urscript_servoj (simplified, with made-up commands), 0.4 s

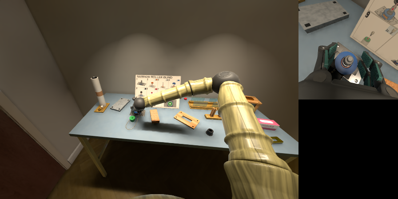R joints 106 32 61 110 49 57 91, 835 -42 41, 68 8 -73, 11 -99 -1, 73. Torso joints 611. Head -11 34. Camera 137 -17 608, 81 -16 -56, -19 -98 0
servoj([1.8548, 0.5597, 1.0591, 1.9177, 0.8504, 0.9951, 1.5815])
rq_move(88)
set_torso([0.611])
set_head([-0.1914, 0.5920])

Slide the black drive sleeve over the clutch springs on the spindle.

servoj([1.9042, 0.5767, 1.0898, 1.9431, 0.9445, 1.0393, 1.5569])
